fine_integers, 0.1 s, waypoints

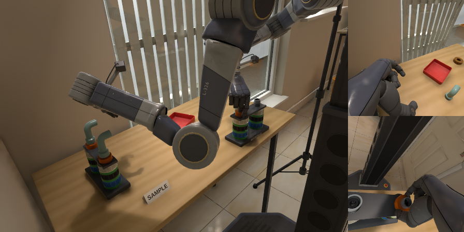R 229 -29 131, 0 0 -100, -85 53 0, 20, tips 20 23 124, 14 70 125, 7 45 63, -10 43 56, -22 41 51. L 422 321 202, -10 -60 -80, -99 17 0, 43, tips 15 -7 120, 15 -86 120, 6 -43 74, -10 -40 66, -21 -39 60. Base. Camera -208 634 534, 70 -54 -46, -65 -76 -9
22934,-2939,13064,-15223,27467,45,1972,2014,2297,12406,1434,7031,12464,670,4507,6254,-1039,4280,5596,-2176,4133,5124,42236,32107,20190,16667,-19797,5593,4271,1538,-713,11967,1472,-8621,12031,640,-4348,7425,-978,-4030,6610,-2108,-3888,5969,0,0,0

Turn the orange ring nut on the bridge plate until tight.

22873,-3207,12498,-11789,29184,-59,483,2347,5590,11249,1925,4202,11550,673,4428,6303,-1060,4315,5568,-2121,4088,5095,42260,32059,20209,16679,-19809,5568,4286,1526,-784,11917,1475,-8624,12034,642,-4384,7316,-984,-4035,6571,-2182,-3986,5873,-1,-8,-4
